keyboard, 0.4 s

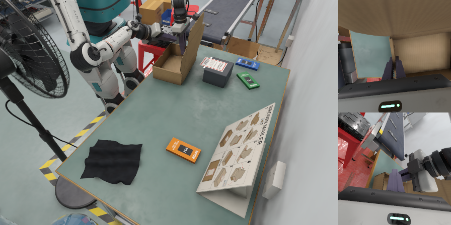R 25 568 1016, 76 44 48, 63 -69 -37, 0. L 80 632 996, 13 99 -5, -39 1 -92, 9. Base. Camera 1390, 0 75 66, 100 0 0

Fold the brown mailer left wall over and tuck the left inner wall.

R> a1 f17 s3 L> f5 x1
